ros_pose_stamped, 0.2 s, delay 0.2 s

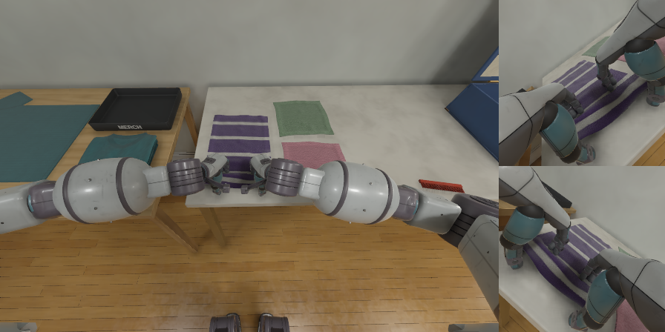R 554 -34 22, 4 4 -100, 98 19 5, 79, tips 21 10 153, 30 106 155, 6 112 154. L 558 107 23, 5 -4 -100, -98 18 -6, 75, tips 22 -10 153, 30 -106 155, 5 -106 155. Base. Head 0 54. Camera 193 0 624, 58 0 -81, 0 -100 0
right_pose: {position: {x: 0.5537, y: -0.0336, z: 0.0224}, orientation: {x: 0.634, y: 0.773, z: 0.028, w: 0.004}}
right_gripper: {position: 0.0788}
right_thumb: {thumb_x: 0.0209, thumb_y: 0.0099, thumb_z: 0.1532}
right_index: {index_x: 0.0301, index_y: 0.1062, index_z: 0.1547}
right_middle: {middle_x: 0.0063, middle_y: 0.1120, middle_z: 0.1536}
left_pose: {position: {x: 0.5584, y: 0.1068, z: 0.0229}, orientation: {x: -0.639, y: 0.769, z: -0.031, w: 0.008}}
left_gripper: {position: 0.0754}
left_thumb: {thumb_x: 0.0216, thumb_y: -0.0102, thumb_z: 0.1534}
left_index: {index_x: 0.0297, index_y: -0.1059, index_z: 0.1547}
left_middle: {middle_x: 0.0055, middle_y: -0.1061, middle_z: 0.1546}
base: {forward: 0.0000, left: 0.0000, turn_left: 0.000}
head: {pan: 0.001, tilt: 0.950}

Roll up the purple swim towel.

right_pose: {position: {x: 0.5518, y: -0.0334, z: 0.0234}, orientation: {x: 0.634, y: 0.773, z: 0.027, w: 0.004}}
right_gripper: {position: 0.0776}
right_thumb: {thumb_x: 0.0219, thumb_y: 0.0089, thumb_z: 0.1532}
right_index: {index_x: 0.0300, index_y: 0.1071, index_z: 0.1547}
right_middle: {middle_x: 0.0054, middle_y: 0.1070, middle_z: 0.1547}
left_pose: {position: {x: 0.5575, y: 0.1069, z: 0.0249}, orientation: {x: -0.639, y: 0.769, z: -0.031, w: 0.008}}
left_gripper: {position: 0.0769}
left_thumb: {thumb_x: 0.0218, thumb_y: -0.0097, thumb_z: 0.1533}
left_index: {index_x: 0.0297, index_y: -0.1063, index_z: 0.1547}
left_middle: {middle_x: 0.0055, middle_y: -0.1068, middle_z: 0.1546}
base: {forward: 0.0000, left: 0.0001, turn_left: 0.000}
head: {pan: 0.001, tilt: 0.952}
